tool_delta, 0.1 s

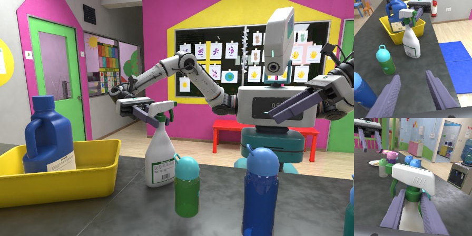R -52 152 663, 67 25 -70, -72 0 -69, 32. L 278 121 600, -81 57 16, 20 0 98, 55. Camera 358, 0 21 98, 100 1 0

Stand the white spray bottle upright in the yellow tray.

R500499500500500500490 L500500500500500500500
